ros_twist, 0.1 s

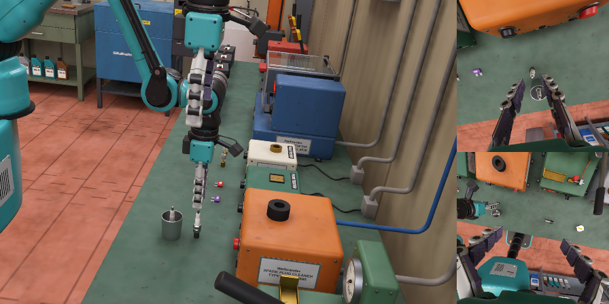R 563 -113 435, 0 0 -100, 0 -100 0, 116. L 550 129 125, 0 0 -100, -1 -100 0, 38. Camera 641 -794 693, -3 90 -43, 99 8 10

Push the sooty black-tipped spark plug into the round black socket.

right_twist: {linear: {x: 0.000, y: 0.000, z: 0.000}, angular: {x: 0.00, y: 0.00, z: 0.00}}
right_gripper: {position: 0.116}
left_twist: {linear: {x: 0.008, y: 0.010, z: -0.090}, angular: {x: 0.00, y: 0.00, z: 0.00}}
left_gripper: {position: 0.038}
